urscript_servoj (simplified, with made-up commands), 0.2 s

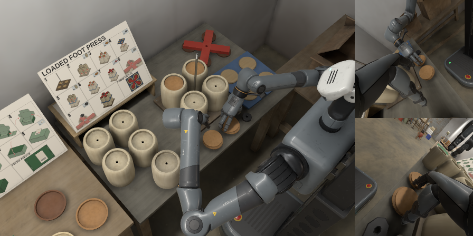R joints 24 46 -43 127 70 -71 -30, 406 -29 63, -1 1 -100, -5 100 1, 95, tips 16 -9 123, 29 102 125, 6 103 124, -13 40 66. L joints 18 64 -8 129 103 -86 -41, 427 188 198, 0 0 -100, 5 100 0, 94, tips 17 9 123, 29 -101 125, 6 -103 124, -13 -40 67. Torso joints 574. Base. Camera 0 740 1399, 37 -38 -84, -72 -70 0
right: servoj([0.4273, 0.7962, -0.7553, 2.2091, 1.2191, -1.2315, -0.5175])
right: rq_move(4)
right: set_thumb([0.016, -0.009, 0.123])
right: set_index([0.029, 0.102, 0.125])
right: set_middle([0.006, 0.103, 0.124])
right: set_ring([-0.013, 0.040, 0.066])
left: servoj([0.3218, 1.1212, -0.1348, 2.2547, 1.8005, -1.4985, -0.7124])
left: rq_move(4)
left: set_thumb([0.017, 0.009, 0.123])
left: set_index([0.029, -0.101, 0.125])
left: set_middle([0.006, -0.103, 0.124])
left: set_ring([-0.013, -0.040, 0.067])
set_torso([0.574])
set_base([0.000, 0.000, 0.0000])

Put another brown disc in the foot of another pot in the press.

right: servoj([0.4091, 0.7896, -0.7753, 2.1910, 1.1951, -1.2025, -0.5407])
right: rq_move(3)
right: set_index([0.028, 0.102, 0.125])
left: rq_move(5)
left: set_index([0.029, -0.103, 0.125])
left: set_middle([0.006, -0.102, 0.124])
left: set_ring([-0.013, -0.040, 0.066])
set_base([0.000, 0.000, -0.0001])
